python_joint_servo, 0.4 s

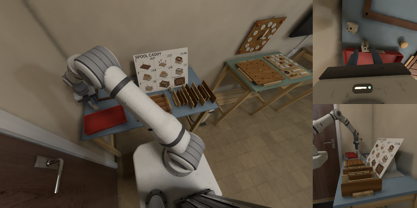R joints -43 49 79 0 52 25, 529 437 101, 0 0 -100, 30 -95 0, 40. Torso joints 538. Base. Camera -7 132 738, 54 -15 -83, -26 -97 0
arm.servo_j([-0.749, 0.852, 1.384, 0.004, 0.904, 0.439])
arm.gripper.move(0.040)
torso.move(0.538)
base.move(0.000, 0.000, 0.000)

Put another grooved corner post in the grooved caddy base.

arm.servo_j([-0.750, 0.867, 1.388, 0.004, 0.886, 0.438])
